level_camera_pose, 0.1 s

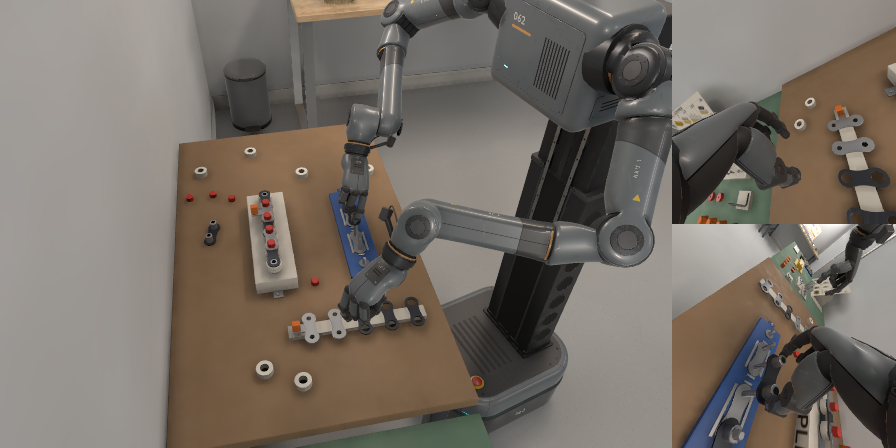R 23 920 1023, -26 96 -3, 5 -2 -100, 41, tips 16 7 124, 27 85 125, 6 45 64, -14 43 56. L 43 857 649, 0 100 0, 82 0 57, 30, tips 17 -14 124, 26 -78 125, 6 -44 75, -13 -40 67. Base. Camera 1012, -1 69 72, 100 2 0
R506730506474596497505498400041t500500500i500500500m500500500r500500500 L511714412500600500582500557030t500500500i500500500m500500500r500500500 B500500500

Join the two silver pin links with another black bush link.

R506731506475597497505498400026t501515499i499485498 Lr500500501
